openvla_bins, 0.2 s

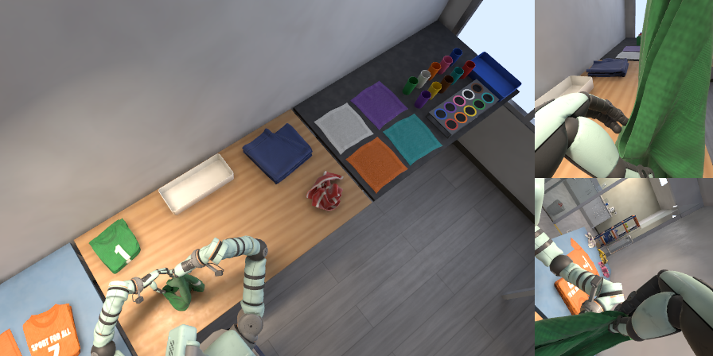R -330 343 1371, -49 31 81, -76 29 -58, 0, tips 12 35 105, 18 41 105, 3 39 106. L -410 433 1548, 59 52 62, -35 85 -38, 54, tips 12 -6 104, 18 -73 105, 3 -73 105. Base. Camera 2662, 5 -39 -92

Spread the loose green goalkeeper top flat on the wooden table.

128 128 128 128 128 128 0 128 128 128 128 128 128 128 128 128 132 131 130 128 128 126 172 128 128 128 128 128 128 128 128 128 128 128 128
